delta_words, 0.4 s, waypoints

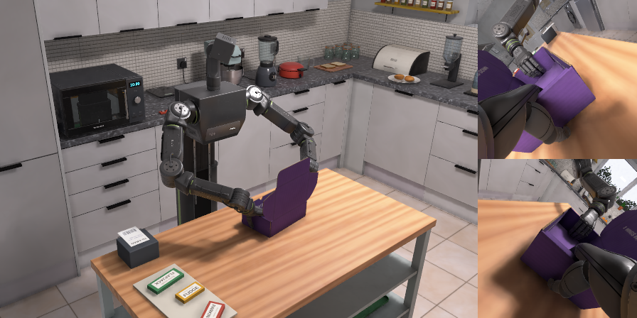R 76 1085 1679, 2 100 4, 70 -5 72, 18, tips 13 31 103, 17 61 105, 3 62 105, -10 61 101, -24 63 92. L 237 1093 1842, -4 100 -3, 70 5 71, 29, tips 13 -18 104, 18 -60 105, 3 -60 105, -10 -61 102, -23 -63 92. Base. Camera 1107, 1 42 91, 100 -1 0

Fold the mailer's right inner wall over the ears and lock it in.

R down 2 tipnear 7 tipleft 7 close 10t500510497i500493499m501496499r500499500l500495500 L right 1 down 2 away 1 tipaway 0 open 1t500500500i499499500m500498501r500500500l500501500 B500500500
